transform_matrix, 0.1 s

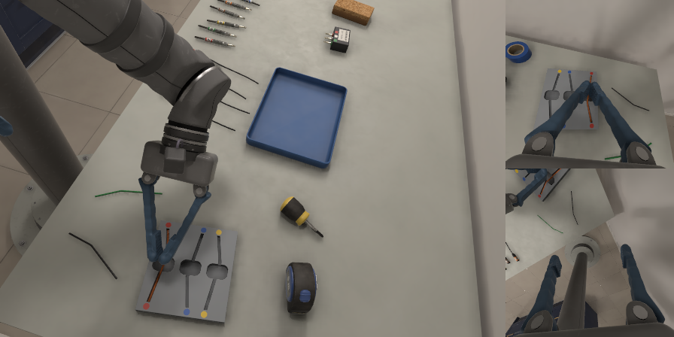R 472 136 229, 0 0 -100, 62 -79 0, 124. L 570 345 64, 67 -35 -66, -47 -88 0, 0. Camera 758 382 569, -50 23 -83, 26 96 10
right matrix: 0.788 0.616 0.001 0.472 0.616 -0.788 0.000 0.136 0.001 0.000 -1.000 0.229; gripper: 0.124
left matrix: 0.580 -0.468 0.667 0.570 -0.306 -0.884 -0.354 0.345 0.755 0.001 -0.656 0.064; gripper: 0.000

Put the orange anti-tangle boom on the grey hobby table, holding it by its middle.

right matrix: 0.788 0.616 0.001 0.473 0.616 -0.788 0.000 0.136 0.001 0.000 -1.000 0.229
left matrix: 0.578 -0.476 0.663 0.574 -0.311 -0.879 -0.360 0.340 0.754 0.002 -0.656 0.034
